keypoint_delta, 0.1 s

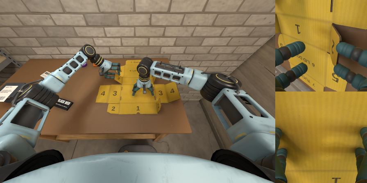R 38 518 357, 0 100 0, -100 0 -2, 112, tips 19 -66 131, 19 66 131, -19 66 131, -19 -67 131. L -138 464 462, 61 79 1, -79 61 -1, 39, tips 19 27 111, 19 -28 113, -19 -28 112, -19 27 111. Base. Head 0 55. Camera 1403, 0 82 57, 100 0 0

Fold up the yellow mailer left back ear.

R499508500491500500512501499t500504502i500498501m500498501r500506503 L526493501500502500506495500t500502501i500500500m500500500r500502502 E499500
